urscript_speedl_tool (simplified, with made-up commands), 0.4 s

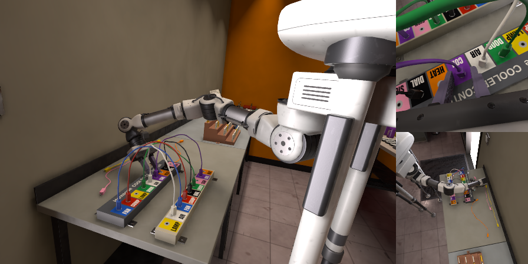R -146 398 768, 58 71 -40, -55 -1 -83, 32. Base. Camera 449, 2 27 96, 100 -8 0

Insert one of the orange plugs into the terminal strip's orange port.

speedl(in_tool([0.003, -0.001, -0.020, 0.00, 0.00, 0.00]), a=5)
rq_move(181)
set_base([0.000, 0.000, 0.000])
